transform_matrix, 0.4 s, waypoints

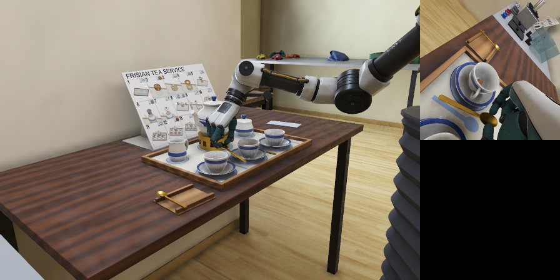R 527 -423 58, 8 -8 -99, 64 77 -1, 7, tips 17 31 106, 18 62 107, 7 44 66, -10 41 59, -21 40 54. Base. Camera 518 592 396, 4 -95 -30, -100 -4 -2
matrix: -0.763 0.642 0.079 0.527 0.637 0.766 -0.084 -0.423 -0.114 -0.014 -0.993 0.058; gripper: 0.007; thumb: 0.017 0.031 0.106; index: 0.018 0.062 0.107; middle: 0.007 0.044 0.066; ring: -0.010 0.041 0.059; little: -0.021 0.040 0.054
base: 0.000 0.000 0.000

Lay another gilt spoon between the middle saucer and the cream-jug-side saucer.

matrix: -0.747 0.661 0.077 0.525 0.655 0.751 -0.089 -0.424 -0.117 -0.016 -0.993 0.051; gripper: 0.005; thumb: 0.017 0.032 0.105; index: 0.018 0.059 0.106; ring: -0.010 0.041 0.060
